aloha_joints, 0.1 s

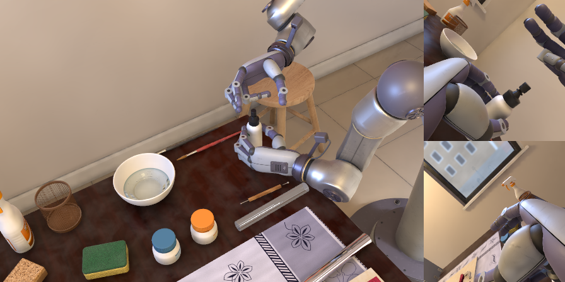R joints -21 57 78 108 37 -58, 568 228 241, -18 97 -18, 98 18 1, 79, tips 17 6 137, 27 101 138, 6 101 138, -11 31 88. L joints 16 51 127 -43 -75 70, 589 181 105, 40 -91 -10, -92 -40 0, 29, tips 17 -26 136, 24 -72 138, 6 -72 138, -14 -72 134. Camera 531 990 901, 14 -69 -71, -99 -12 -7
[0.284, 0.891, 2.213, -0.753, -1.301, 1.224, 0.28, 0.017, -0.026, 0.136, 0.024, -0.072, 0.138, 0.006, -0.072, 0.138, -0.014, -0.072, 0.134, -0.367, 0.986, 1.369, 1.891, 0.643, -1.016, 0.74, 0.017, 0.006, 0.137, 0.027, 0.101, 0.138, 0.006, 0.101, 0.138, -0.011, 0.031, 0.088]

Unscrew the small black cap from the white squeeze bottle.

[0.284, 0.891, 2.214, -0.753, -1.301, 1.224, 0.14, 0.017, -0.058, 0.125, 0.022, -0.052, 0.131, 0.005, -0.063, 0.134, -0.013, -0.064, 0.131, -0.399, 0.941, 1.334, 1.677, 0.524, -0.863, 0.53, 0.017, 0.021, 0.137, 0.026, 0.091, 0.138, 0.005, 0.089, 0.138, -0.011, 0.031, 0.089]
